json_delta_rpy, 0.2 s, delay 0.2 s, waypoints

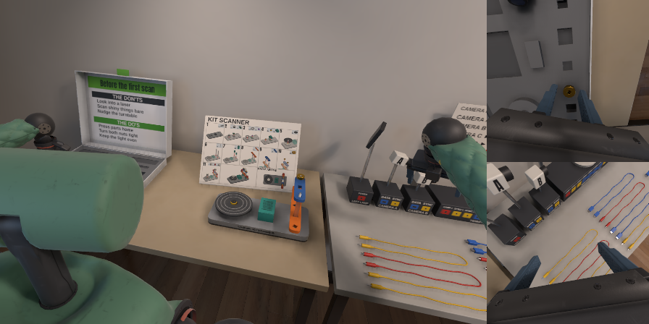R 653 -709 255, 32 -35 -88, -53 -84 14, 110. L 592 594 76, 0 -1 -100, -95 30 0, 41. Base. Camera -105 -267 679, 85 16 -50, 21 -98 6

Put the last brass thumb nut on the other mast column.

{"right": {"position": {"x": -0.1, "y": -0.6, "z": -0.3}, "rotation": {"roll": 0.2, "pitch": 0.3, "yaw": 0.8}}, "left": {"position": {"x": -1.9, "y": 14.7, "z": -14.0}, "rotation": {"roll": 0.3, "pitch": 0.1, "yaw": 2.9}}}
